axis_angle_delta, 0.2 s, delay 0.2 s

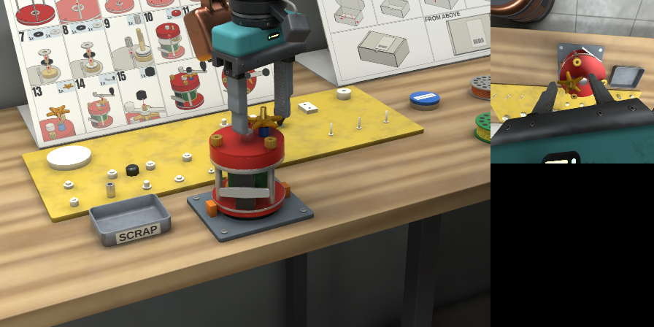R 577 281 130, 0 0 -100, 4 100 0, 60. Base. Camera -62 898 515, 66 -60 -45, -69 -73 -3

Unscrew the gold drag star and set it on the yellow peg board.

position: 0.2 -0.1 0.0; rotation: 0.00 0.00 -1.00 63.7
base: 0.0 0.0 0.0
